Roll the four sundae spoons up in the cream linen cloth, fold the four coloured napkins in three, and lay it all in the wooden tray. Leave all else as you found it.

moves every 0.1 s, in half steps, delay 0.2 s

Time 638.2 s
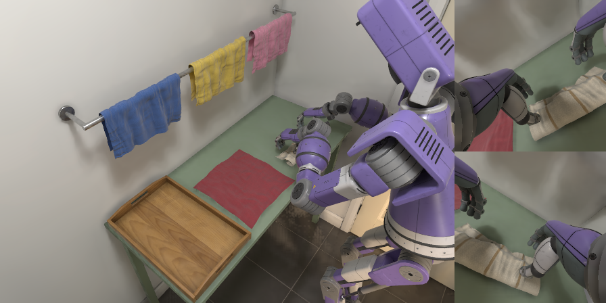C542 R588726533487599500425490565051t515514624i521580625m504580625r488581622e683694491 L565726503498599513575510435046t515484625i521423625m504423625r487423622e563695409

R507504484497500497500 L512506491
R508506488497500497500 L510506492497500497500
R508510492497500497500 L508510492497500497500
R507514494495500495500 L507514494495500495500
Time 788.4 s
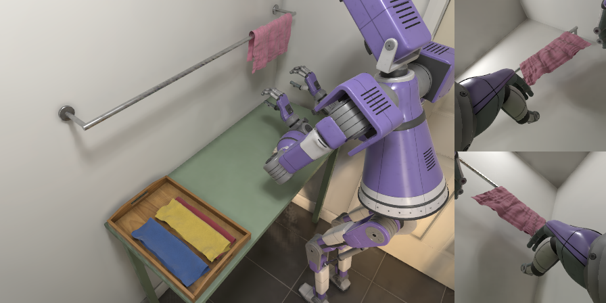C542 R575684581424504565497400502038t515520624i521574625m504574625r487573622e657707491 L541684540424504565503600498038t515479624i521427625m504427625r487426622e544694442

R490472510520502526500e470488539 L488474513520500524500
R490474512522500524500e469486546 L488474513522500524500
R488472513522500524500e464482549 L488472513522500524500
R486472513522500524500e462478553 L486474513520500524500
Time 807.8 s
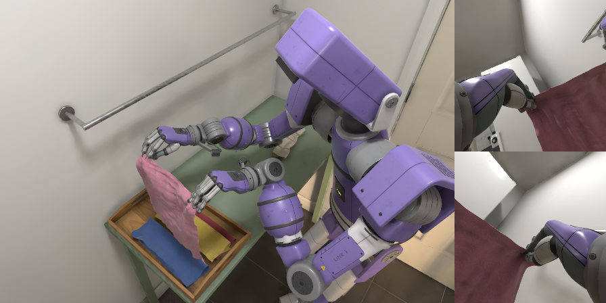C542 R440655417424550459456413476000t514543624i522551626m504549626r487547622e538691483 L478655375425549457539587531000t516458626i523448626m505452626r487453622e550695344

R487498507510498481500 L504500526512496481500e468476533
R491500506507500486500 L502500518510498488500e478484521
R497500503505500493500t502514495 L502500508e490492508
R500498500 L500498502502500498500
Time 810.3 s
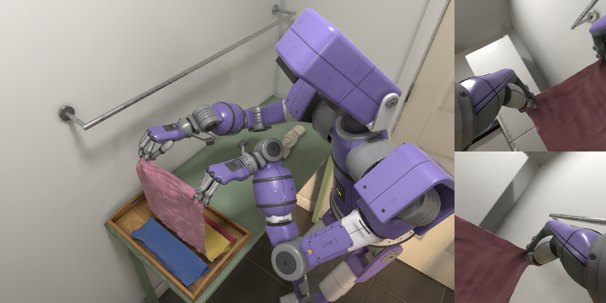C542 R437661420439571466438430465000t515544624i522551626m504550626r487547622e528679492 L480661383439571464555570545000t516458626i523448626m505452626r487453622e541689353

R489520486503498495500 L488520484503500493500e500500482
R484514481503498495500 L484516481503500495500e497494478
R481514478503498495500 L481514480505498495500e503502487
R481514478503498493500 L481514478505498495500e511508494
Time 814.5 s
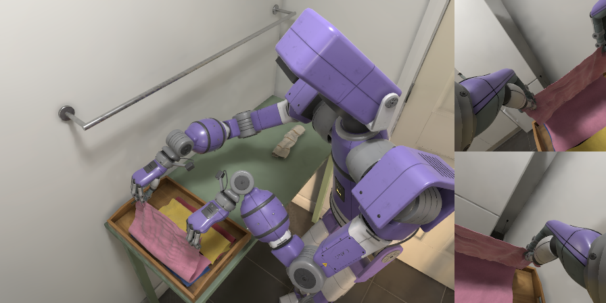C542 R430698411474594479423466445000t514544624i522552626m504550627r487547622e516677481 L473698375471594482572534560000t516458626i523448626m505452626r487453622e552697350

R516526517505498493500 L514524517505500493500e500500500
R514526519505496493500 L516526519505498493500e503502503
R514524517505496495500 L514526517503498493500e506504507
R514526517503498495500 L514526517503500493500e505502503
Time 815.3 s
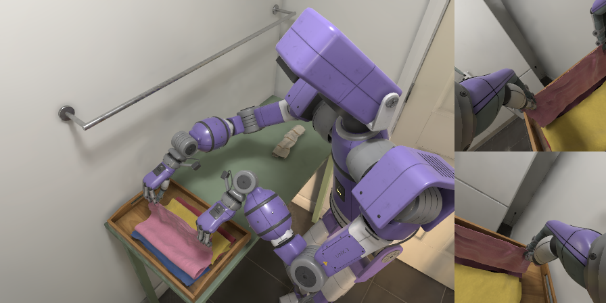C542 R437709419483597484423477441000t514544624i522552626m504550627r487547622e520676487 L480709383480597488574523563000t516458626i523448626m505452626r487453622e553697351

R503508505 L503508503
R502504502502500500500 L502504502
hold
hold
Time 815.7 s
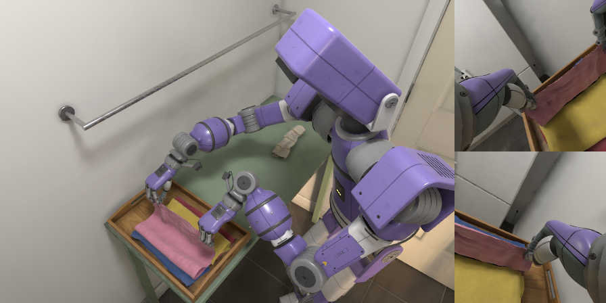C542 R438712421485598485423479440000t514544624i522552626m504550627r487547622e521676489 L481712384481598489574521563000t516458626i523448626m505452626r487453622e553698351

hold
R498498498 L500498498
R497494497498500500500 L497494497
R494490493498500502500 L492490493498500502500
R492484490497502505500 L490484490
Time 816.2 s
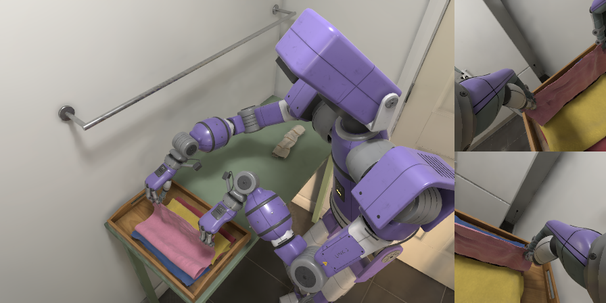C542 R438711420485598486423479440000t514544624i522552626m504550627r487547622e521676488 L481711384481598489575521563000t516458626i523448626m505452626r487453622e553698351

R488478484497502505500 L488478484497500505500
R486472483495502505500 L486472483495500507500
R486468483495504507500 L486468483495500507500
R486464483496504509500 L486464483495500507500
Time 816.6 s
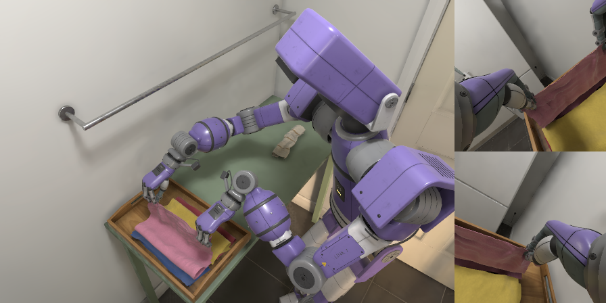C542 R436707418482597483423476441000t514544624i522552626m504550627r487547622e520676487 L479707381479597487574524563000t516458626i523448626m505452626r487453622e552697350

R488464484494504510500 L488464484494502510500
R486462485494504510500 L488462484492502512500
R489462486494504510500 L489462486492502512500e484486483
R491462488492504512500 L489462488492500510500
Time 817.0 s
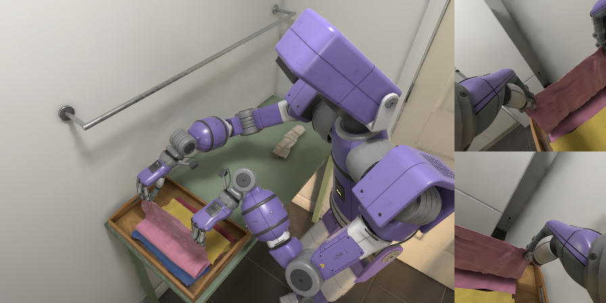C542 R432700414475595480423468445000t514544624i522552626m504550627r487547622e518676485 L475700378472595484573532561000t516458626i523448626m505452626r487453622e549695347

R491462488492504512500 L492462490494500510500
R492462490492504512500 L494460491492502512500
R494458493492504512500 L494460493492502512500
R500460498492504512500 L497460497492500512500
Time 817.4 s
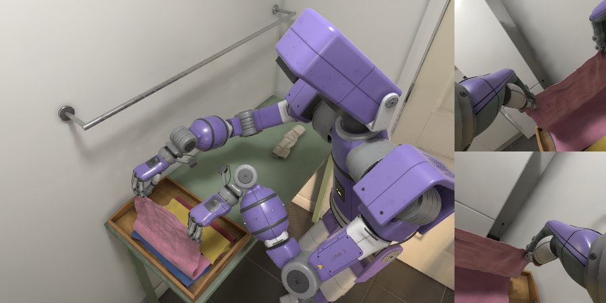C542 R430691411467591476424459449000t514544624i522551626m504550627r487547622e518677483 L473691375465591479570541559000t516458626i523448626m505452626r487453622e546692345

R502458502492504512500 L502460500492500512500
R503460503492504512500 L505460503492502512500e484486493
R505460505494504511500 L506458507492502512500e483486498
R508460508494504511500 L506458509492502510500e492494510
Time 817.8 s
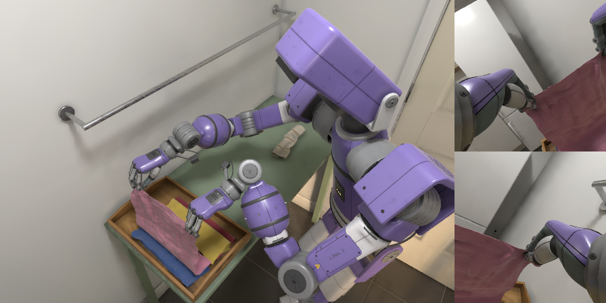C542 R429682411458586472427449454000t514544624i522551626m504550627r487547622e518678483 L473682374456586474566550555000t516458626i523448626m505452626r487453622e544690343

R508460510492504512500 L508460510492502510500e500504520
R510460510492504512500 L510460510492502512500e506508525
R510466510494504510500 L510466510492500512500e507508525
R511466512494502511500 L511468514494500510500
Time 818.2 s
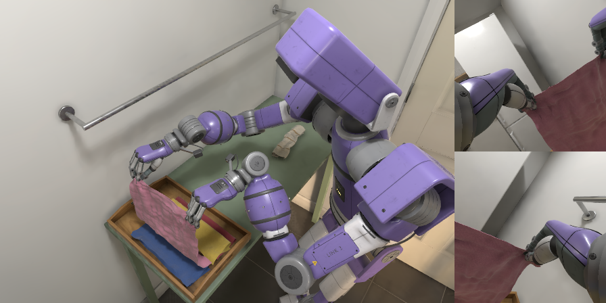C542 R431673412449581470430441459000t515543624i522551626m504550626r487547622e520678485 L474673376449581470563559551000t516458626i523448626m505452626r487453622e542689345

R511474512496502509500 L511474514495502507500
R511482512497502507500 L511480512495502507500e485488497
R508486508497502505500 L508486507
R505492503 L503492503498500502500
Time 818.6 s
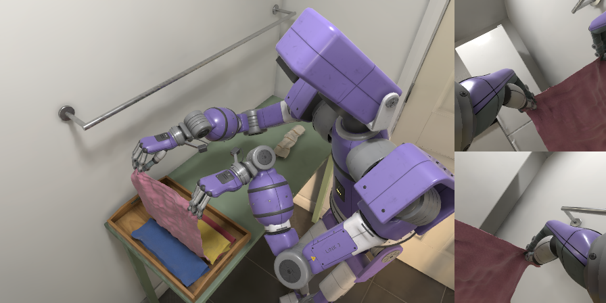C542 R433666415443576468434435463000t515543624i522551626m504549626r487547622e523679487 L476666378443576467559565548000t516458626i523448626m505452626r487453622e542689349

R500496502
hold
hold
hold
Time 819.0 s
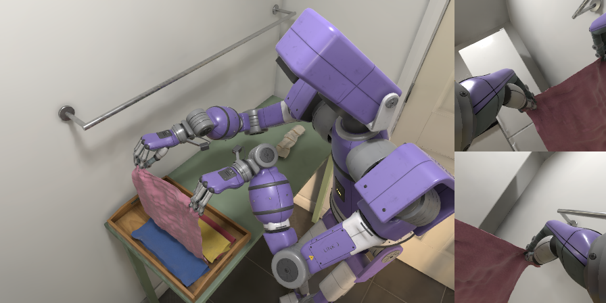C542 R434664416442574467435433464000t515543624i522551626m504549626r487547622e524679488 L477664379442574466558567547000t516458626i523448626m505452626r487453622e540688348

hold
hold
hold
hold
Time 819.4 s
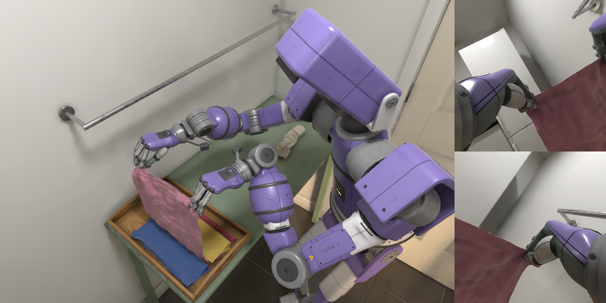C542 R434665416442575467435433464000t515543624i522551626m504549626r487547622e524679488 L477664379442574466558567547000t516458626i523448626m505452626r487453622e540688348

hold
hold
hold
hold
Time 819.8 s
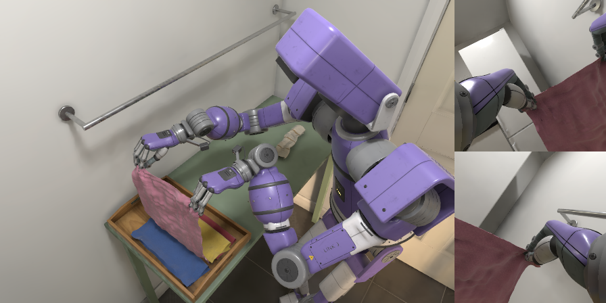C542 R434665416442575467435433464000t515543624i522551626m504549626r487547622e524679488 L477664379442574466558567547000t516458626i523448626m505452626r487453622e540688348

hold
R500500498 L500502498
R497502495 L497504497
R492506492502498498500 L492506492502500498500
R489510488 L489508488e509508502
R486514485503498495500 L486512483503498495500e513510501
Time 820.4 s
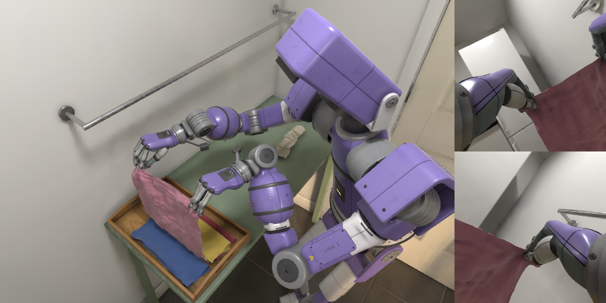C542 R433665415442575467435433464000t515543624i522551626m504549626r487547622e524679488 L477665379442574466558567547000t516458626i523448626m505452626r487453622e540688348

R484514481503498493500 L484514481503498495500e513510503
R483512479503498493500 L483514479503500495500e512508497
R483518479503498493500 L483516479505500495500
R484516481503500495500 L484516481505500495500
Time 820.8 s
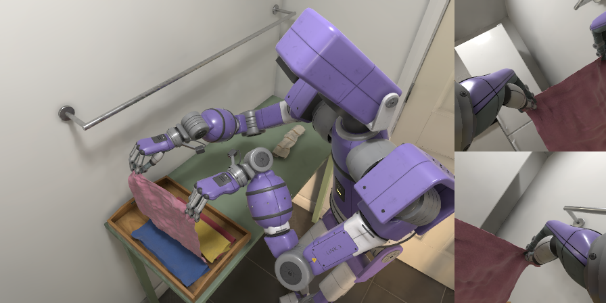C542 R431667412445577468433436461000t515543624i522551626m504549626r487547622e521678485 L474667375445577467559564549000t516458626i523448626m505452626r487453622e542690348

R484516483503500495500 L484518483503500493500
R484516483505498493500 L484518481503498493500
R484518483505498493500 L486518483505500495500
R486520483505498493500 L486518483505500495500
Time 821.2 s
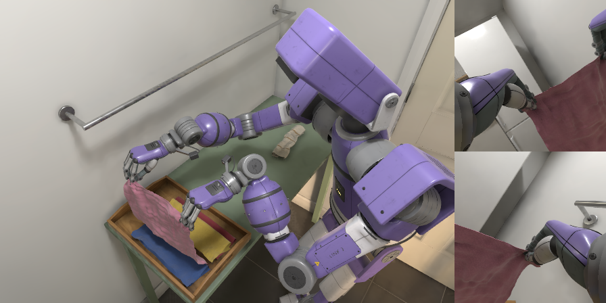C542 R427671408449580469431440460000t515543624i522551626m504550626r487547622e517678480 L470671371448580469562559551000t516458626i523448626m505452626r487453622e544691347

R486520483505498495500 L486518483505500495500
R486518485503498495500 L486520485505498493500
R486522485503498493500 L486522485505498493500
R486522485503498493500 L486522485505500493500e496494482
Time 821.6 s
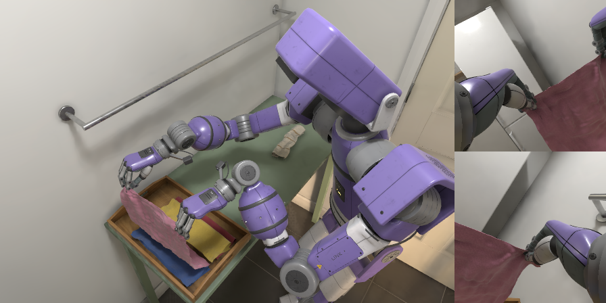C542 R424675404453584472429445456000t515543624i522551626m504550626r487547622e513677476 L467675368452583472565555553000t516458626i523448626m505452626r487453622e545691345

R486522485505498493500 L486522485503500495500e495494479
R489520486505498493500 L489520486503500495500e499498488
R492516492503498495500 L492518490503500495500e501500496
R495510495502498498500 L495512495503500497500
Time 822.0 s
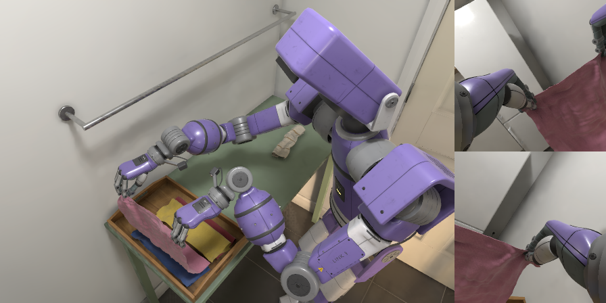C542 R421680401458587473426450454000t515544624i522551626m504550626r487547622e511676472 L464680364457586474567550555000t516458626i523448626m505452626r487453622e544691342

R495508497 L497508497
hold
hold
hold
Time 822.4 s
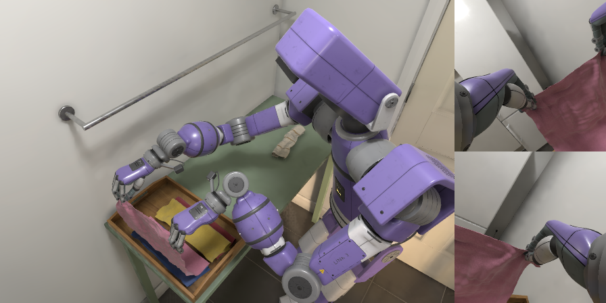C542 R420683400461588474426453452000t514544624i522551626m504550626r487547622e509676471 L463683363459588476568547556000t516458626i523448626m505452626r487453622e545691342

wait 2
R500502500 L498502500500500498500
R500506498500500498500 L498506498
R500514498502498498500 L500512498502498498500
R500518500502498498500 L500518498
R500518502502498498500 L500518502502500498500
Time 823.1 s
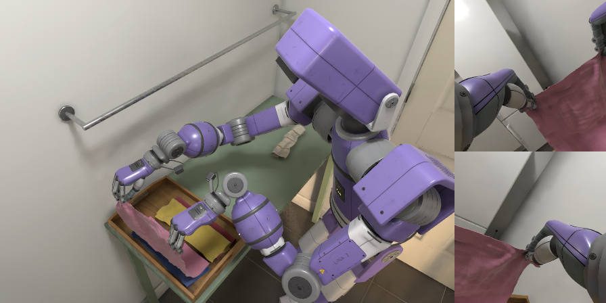C542 R420684399461588474426453452000t514544624i522551626m504550626r487547622e509676470 L463684363459588476568547556000t516458626i523448626m505452626r487453622e545691342

R503516505503498495500 L506518507501500496500
R508514510 L509516512503500495500
R514514515501500496500 L512514516
R514514515501498496500 L514512515502500498500
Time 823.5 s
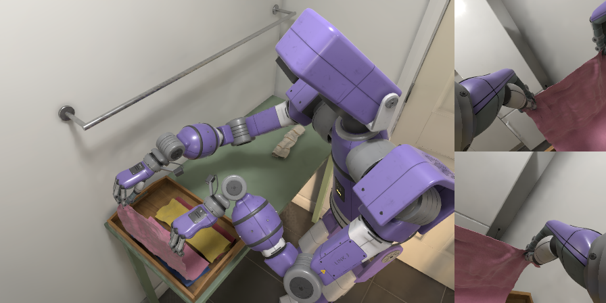C542 R420687400464590474425456450000t514544624i522551626m504550626r487547622e510676471 L463687363462589477569545557000t516458626i523448626m505452626r487453622e546692342

R512514516503498495500 L513514514503498495500
R511514514503498495500 L511514514503498495500
R511516514503498495500 L511514514503500495500
R511516514503498495500 L511514514503500495500
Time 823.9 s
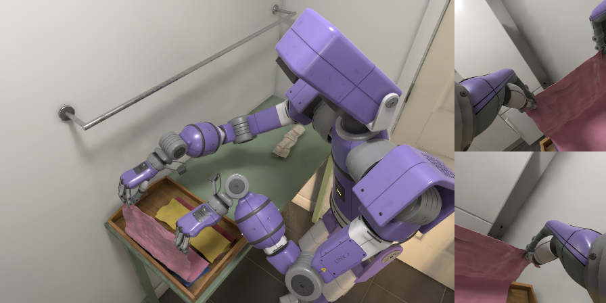C542 R423690403466591475425458449000t514544624i522551626m504550626r487547622e512677474 L466691366464591478570542558000t516458626i523448626m505452626r487453622e548694345

R511514512 L511514514503500495500
R511512512503500497500 L511514512
R509510512503500497500 L508512510503500497500
R506508509502498498500 L506508509
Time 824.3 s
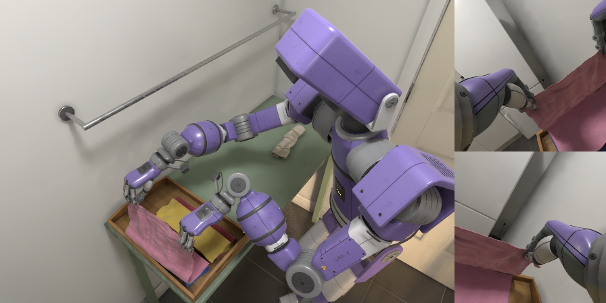C542 R425694406470592477424462447000t514544624i522551626m504550626r487547622e513677477 L468694369467592480571538559000t516458626i523448626m505452626r487453622e549695347

R505506505502498498500 L503504505502500498500
L502502502
hold
hold
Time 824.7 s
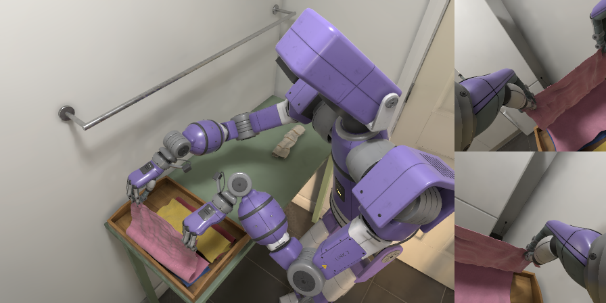C542 R427696408471593478424464446000t514544624i522551626m504550626r487547622e514677479 L470696371469593482572536560000t516458626i523447626m505452626r487453622e550696348

hold
hold
hold
hold
hold
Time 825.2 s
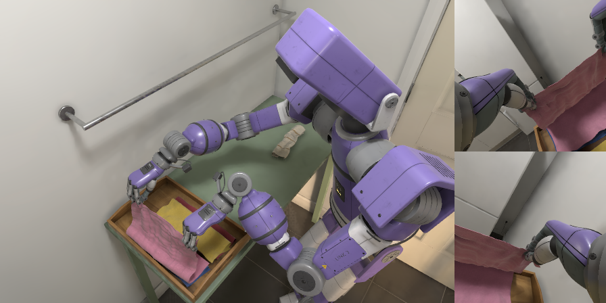C542 R427696408472593478424464446000t514544624i522551626m504550626r487547622e514677479 L470696371469593482572536560000t516458626i523447626m505452626r487453622e550696348

R500504502 L500502502
R503506505500500498500 L503506505
R508512510501500496500 L508512510502500498500
R511514512503498495500 L511516514503498495500
R511518514503498495500e506492517 L511520514503498493500e503502505
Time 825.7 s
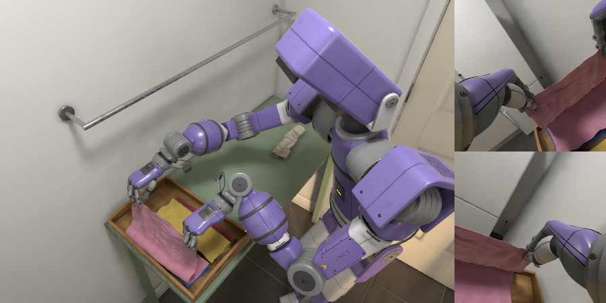C542 R427696408472594478423465446000t514544624i522551626m504550626r487547622e515677479 L470696372469593482572536560000t516458626i523447626m505452626r487453622e551696348

R512520516503498495500 L511520514503500495500
R512522516503498495500 L511520514503500495500
R512522516505498495500 L514520515505500493500
R513522514505498495500 L514522515505500493500e502502502
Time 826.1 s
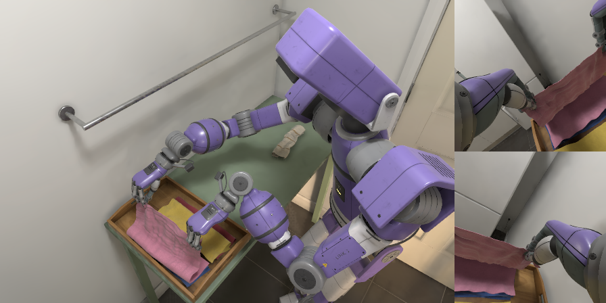C542 R430700411476595480423468445000t515544624i522551626m504550626r487547622e516676482 L473700375472595483572532561000t516458626i523447626m505452626r487453622e552696350

R513522514505498493500 L512522516505500495500e502500498
R511522514503498493500 L511522512503498495500e503502503
R509522514503498495500 L511522514503498493500e502502502
R511522514505498495500 L511522514503500493500e502502500
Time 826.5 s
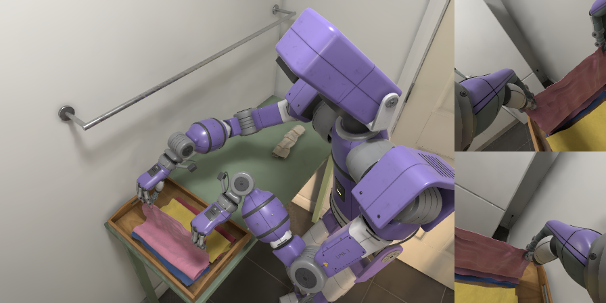C542 R433705415480596483423474442000t515544624i522551626m504550626r487547622e517676484 L476705378477596486574527562000t516458626i523447626m505452626r487453622e553697350

R509518512505498495500 L508518510503500495500
R506516509 L506516507503500497500
R503510505502498498500 L503510505503500497500
L503504503
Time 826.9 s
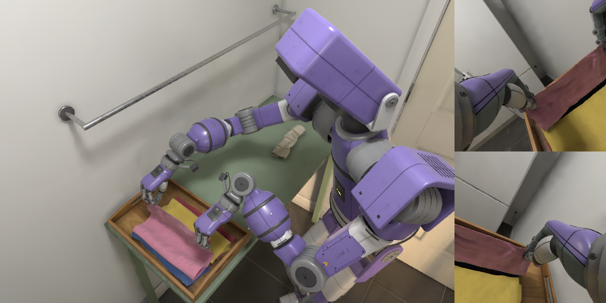C542 R435710418484598485423478441000t515544624i522551626m504550626r487547622e519676486 L478710381481597488574522563000t516458626i523448626m505452626r487453622e554698351

R500500500
hold
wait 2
R500500500502500498500 L500500498502500498500e493496495
R500498498507500492500 L498500498507500492500e486492491
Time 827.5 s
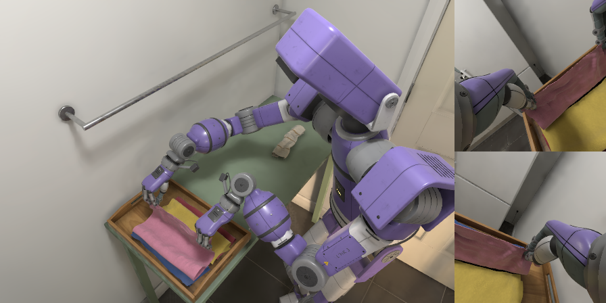C542 R436711418485598486423479440000t515544624i522551626m504550627r487547622e519676486 L479711382482598489574520564000t516458626i523448626m505452626r487453622e554698352

R497498497511500485500 L495498497512500487500e481488488
R495500495513498483500 L495498495515500482500
R495500495514498481500 L495498495516500480500e480486492
R495500497516500480500 L497500497516500480500e475484487
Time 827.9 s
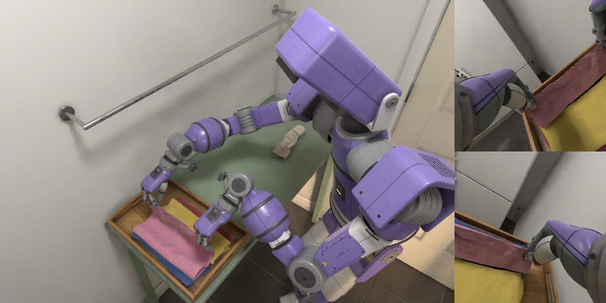C542 R436711418491599490422486439000t515544624i522551626m504550627r487547622e516674484 L479711382487599494575514564000t516458626i523448626m505452626r487453622e552697350

R495498495516500480500 L497500495514500481500
R497500495516498480500 L495500495517500482500e479486490
R497498495516498480500 L495498497517500482500e477482487
R495498495515498482500 L495498495515500482500
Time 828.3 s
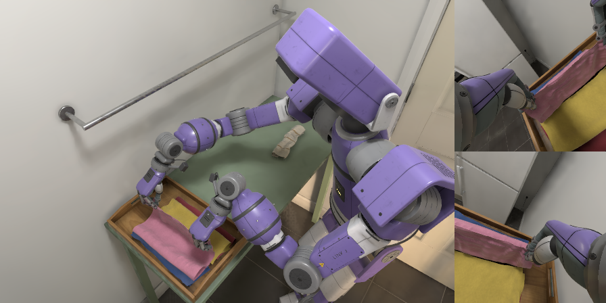C542 R435711418505600501422505438000t515544624i522552626m504550627r487547622e509671478 L479711381502600505576495565000t516458626i523447626m505452626r487453622e547694349

R495498497512500487500 L497498495511500485500
R500500498508500490500 L500500498508500490500
R500500500505500495500 L500500500505500495500
hold
